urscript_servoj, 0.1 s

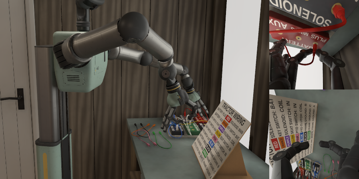R joints 112 34 -118 118 -60 -12 -26, 548 -129 234, 37 8 -93, -88 -28 -38, 23, tips 0 -21 129, 23 102 129, 0 19 131, -23 102 129. L joints 71 55 -90 39 -48 5 13, 647 655 76, 38 11 -92, -43 90 -7, 4, tips 0 12 144, 23 -78 145, 0 -9 146, -23 -78 145. Torso joints 858. Base. Camera 517 -1368 606, -15 97 -19, 99 16 1
servoj([1.9591, 0.5958, -2.0567, 2.0587, -1.0526, -0.2029, -0.4552]) # right
rq_move(209) # right
set_thumb([0.000, -0.021, 0.129]) # right
set_index([0.023, 0.102, 0.129]) # right
set_middle([0.000, 0.019, 0.131]) # right
set_ring([-0.023, 0.102, 0.129]) # right
servoj([1.2350, 0.9633, -1.5732, 0.6720, -0.8333, 0.0881, 0.2200]) # left
rq_move(247) # left
set_thumb([0.000, 0.012, 0.144]) # left
set_index([0.023, -0.078, 0.145]) # left
set_middle([0.000, -0.009, 0.146]) # left
set_ring([-0.023, -0.078, 0.145]) # left
set_torso([0.858])
set_base([0.000, 0.000, 0.0000])

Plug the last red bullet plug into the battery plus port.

servoj([1.9577, 0.5921, -2.0564, 2.0518, -1.0521, -0.2000, -0.4575]) # right
servoj([1.2173, 0.9310, -1.5804, 0.6148, -0.8165, 0.1148, 0.2084]) # left
rq_move(255) # left
set_thumb([0.000, -0.015, 0.128]) # left
set_middle([0.000, 0.030, 0.118]) # left
set_ring([-0.023, -0.079, 0.145]) # left
set_base([0.000, 0.000, -0.0003])
